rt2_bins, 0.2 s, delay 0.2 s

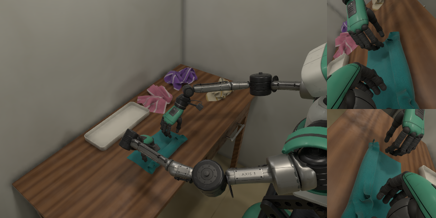R 626 53 835, 0 -1 -100, 31 95 -1, 32, tips 15 23 124, 21 70 125, 4 71 125, -12 71 122, -27 72 109. L 640 241 846, 1 -1 -100, -21 98 -1, 32, tips 15 -23 124, 21 -70 125, 4 -70 125, -12 -71 121, -28 -73 109. Base. Camera 132 814 1708, 46 -64 -62, -83 -56 -4

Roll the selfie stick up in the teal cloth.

0 130 123 134 128 128 128 169 128 128 128 128 128 128 128 128 128 128 128 128 128 128 128 120 125 131 124 125 147 168 128 128 128 128 128 128 128 128 128 128 128 128 128 128 128 128 128 128
